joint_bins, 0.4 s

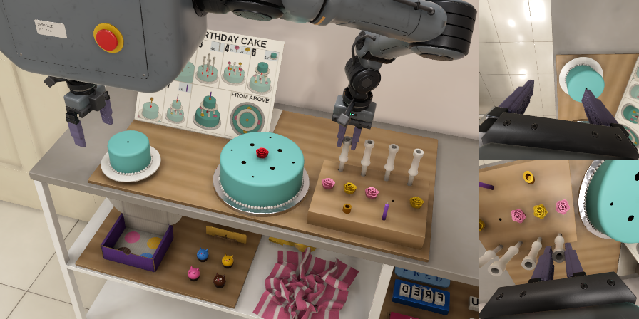R joints 53 63 -89 90 -54 -15 113, 401 -400 158, 4 4 -100, 2 100 4, 24. L joints 55 54 -106 124 -58 -40 48, 229 214 185, -1 -5 -100, 98 -22 0, 94. Torso joints 729. Base. Camera -750 -444 1054, 73 21 -65, 28 -96 1

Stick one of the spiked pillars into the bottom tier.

129 130 129 131 125 128 130 52 128 128 128 128 128 128 128 255 128 128 128 128
